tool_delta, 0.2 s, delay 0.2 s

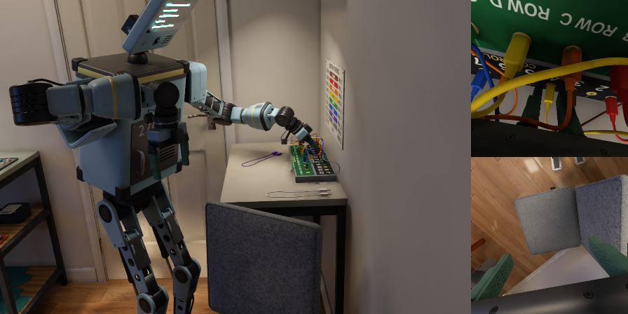R -201 389 1096, 0 100 0, 53 0 85, 110. L 335 586 1811, 69 73 -3, 5 0 100, 22. Base. Camera 637, -2 32 95, 100 6 0

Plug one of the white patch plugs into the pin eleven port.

R500500501500500500500 L499500490500500500500 B500500500
